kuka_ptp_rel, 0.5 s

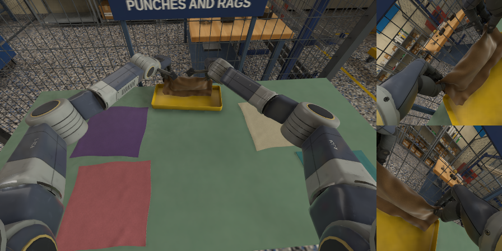R joints 13 74 -79 47 26 -42 53, 782 -94 964, 37 -2 -93, 93 4 37, 1, tips 15 36 124, 21 52 126, 4 51 126, -12 47 122, -28 49 109. L joints 15 76 -81 42 54 -29 13, 791 101 967, 38 0 -93, -86 37 -35, 0, tips 16 -36 124, 22 -52 126, 3 -49 126, -13 -47 122, -28 -49 109. Torso joints 597. Base. Head 0 52. Camera 112 0 1451, 61 0 -79, 0 -100 0

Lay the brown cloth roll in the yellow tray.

R: PTP_REL {A1 1.11, A2 -2.11, A3 -0.41, A4 2.39, A5 -3.13, A6 -0.34, A7 2.37}
R: GRIP(0.0)
L: PTP_REL {A1 1.66, A2 -2.00, A3 -0.52, A4 3.09, A5 -4.26, A6 0.29, A7 3.58}
